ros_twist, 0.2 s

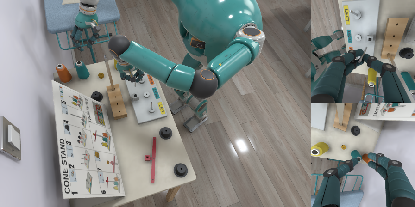R 593 -180 251, 37 5 -93, 93 5 37, 22, tips 0 -20 145, 12 19 146, -12 19 147. L 491 17 160, -21 -3 -98, 91 -38 -18, 0, tips 0 7 145, 12 -7 147, -12 -4 145. Base. Camera 784 523 964, -31 -38 -87, -79 61 2

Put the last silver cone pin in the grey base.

right_twist: {linear: {x: 0.000, y: 0.000, z: 0.000}, angular: {x: 0.00, y: 0.00, z: 0.00}}
right_gripper: {position: 0.023}
right_thumb: {thumb_x: 0.000, thumb_y: 0.000, thumb_z: 0.000}
right_index: {index_x: 0.000, index_y: 0.000, index_z: 0.000}
right_middle: {middle_x: 0.000, middle_y: 0.000, middle_z: 0.000}
left_twist: {linear: {x: -0.131, y: 0.075, z: -0.109}, angular: {x: -0.02, y: 0.00, z: -0.08}}
left_gripper: {position: 0.000}
left_thumb: {thumb_x: 0.000, thumb_y: 0.000, thumb_z: 0.000}
left_index: {index_x: 0.000, index_y: 0.000, index_z: 0.000}
left_middle: {middle_x: 0.000, middle_y: 0.000, middle_z: 0.000}
cmd_vel: {linear: {x: 0.000, y: 0.000}, angular: {z: 0.00}}
